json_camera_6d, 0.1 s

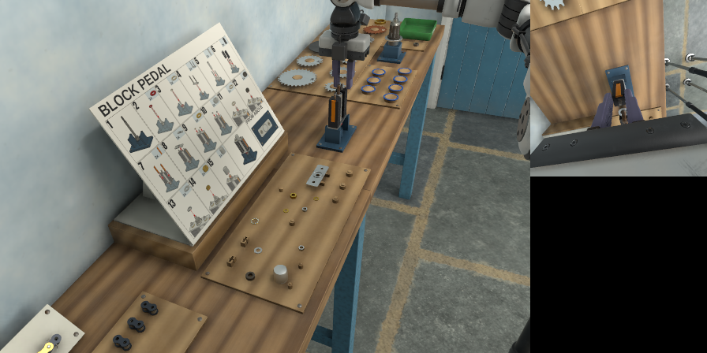R 195 -235 1114, 8 79 61, 89 21 -39, 22. Camera 643, -7 -79 -61
{"arm": {"position": [0.195, -0.235, 1.114], "rotation": [0.440, -0.574, 0.690, 0.895, 0.215, -0.392], "gripper": 0.022}}

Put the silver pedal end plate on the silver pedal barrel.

{"arm": {"position": [0.195, -0.239, 1.111], "rotation": [0.440, -0.575, 0.689, 0.895, 0.215, -0.392], "gripper": 0.022}}
